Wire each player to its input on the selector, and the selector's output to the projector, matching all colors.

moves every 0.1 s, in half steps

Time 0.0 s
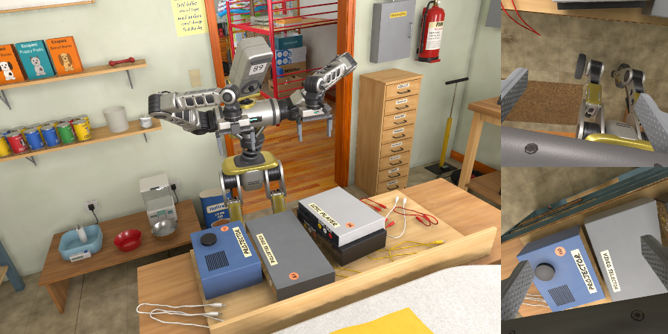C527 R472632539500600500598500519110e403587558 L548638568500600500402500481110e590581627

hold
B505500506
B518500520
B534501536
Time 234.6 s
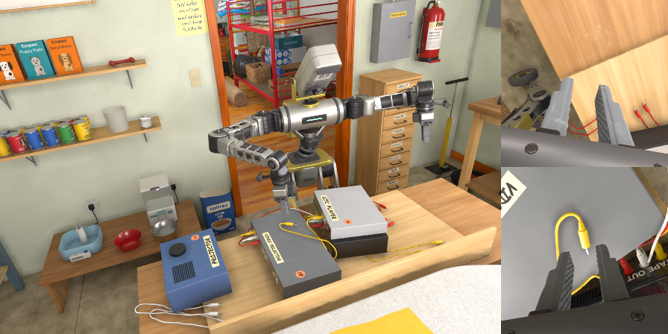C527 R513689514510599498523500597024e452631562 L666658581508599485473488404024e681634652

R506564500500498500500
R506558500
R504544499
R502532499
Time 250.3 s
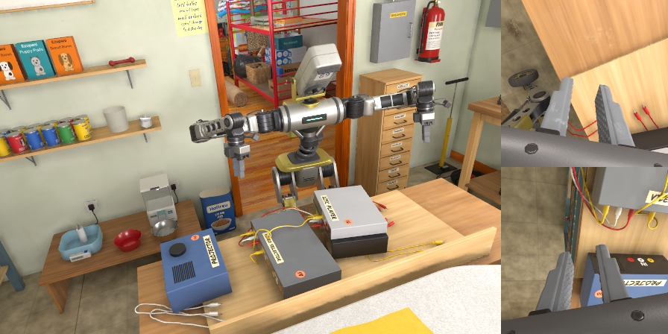C527 R470659539498599483563488424024e427633598 L667659581509599485474488404024e681634652

hold
hold
hold
B500500501
B500500505
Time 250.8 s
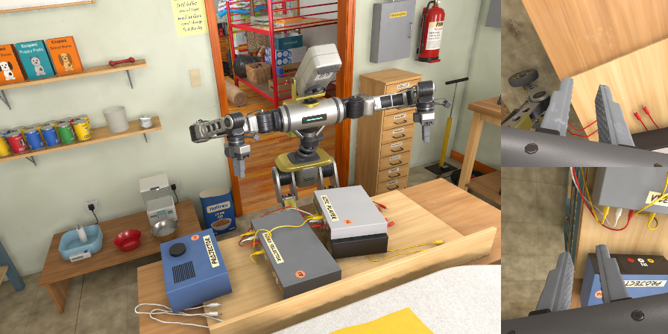C527 R471659539498599483563488424024e427633598 L667659581509599486475488404024e681634652

B500500512
B500500519
B500500526
L501500503 B500500532
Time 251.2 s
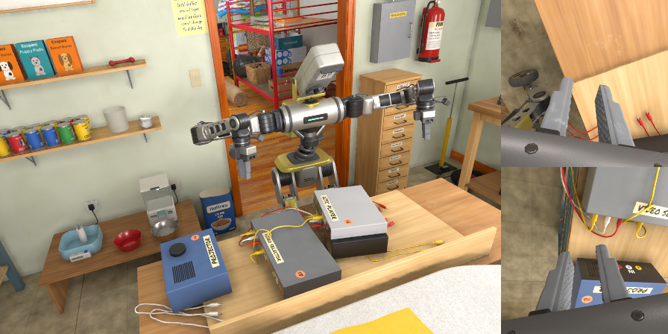C527 R477659534499599483568488428024e430633592 L671659589509599486481488403024e680634659

R503498499 B500500538
B500500544
B500500550
B500500555
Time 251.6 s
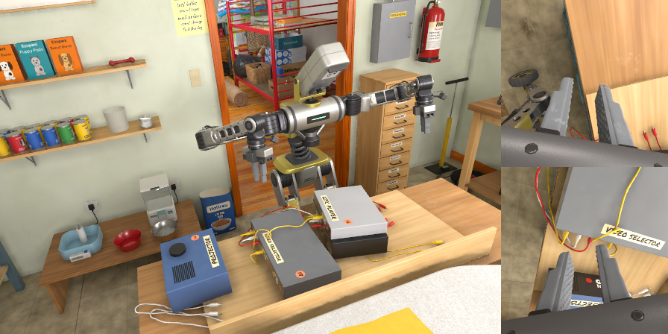C527 R493659525502599483577488438024e438632577 L677659606511599487494488401024e677634676

B500500559
B500500564
L499500502 B500500569
R500500500500498500500 B500500573
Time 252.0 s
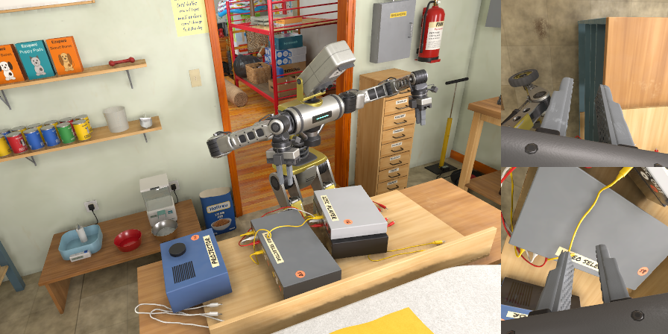C527 R514659517504599484587488451024e452632557 L682659628513599489511488401024e669634699

B500500576
L502500501 B500500579
B500500581
R501500501 B500500583
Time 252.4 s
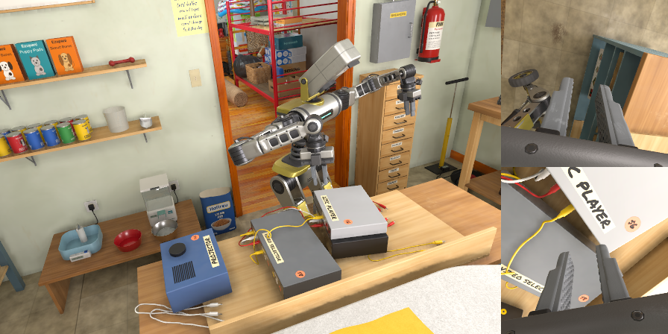C527 R549659512509599485596488476024e475632536 L682659663515599493536488407024e653634726

B500500585
B500500586
R500500500 B500500587
B500500587
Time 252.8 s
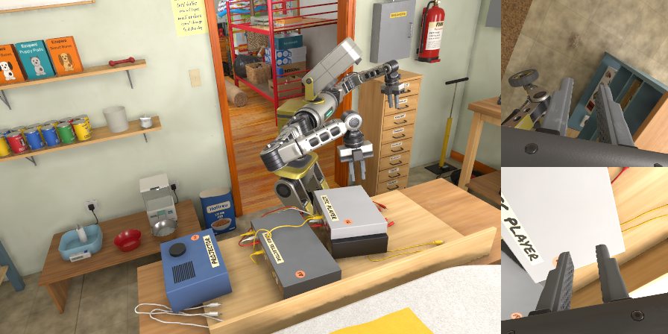C527 R583659516512599488599488502024e505632521 L672659696517599497558488420024e629634749

B500500586
B500500585
B500500584
B500500582
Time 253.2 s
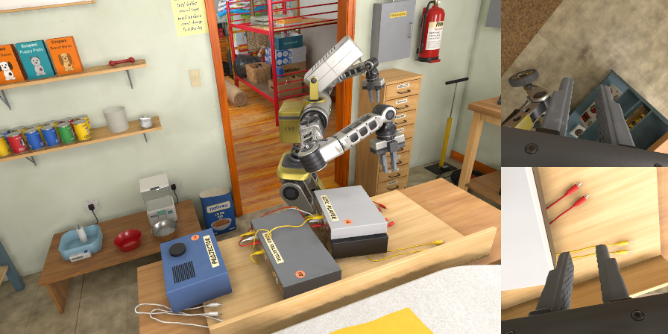C527 R614659529515599492596488527024e538632514 L656659725517599502577488437024e600634766

B500500579
B500500576
B500500573
B500500570
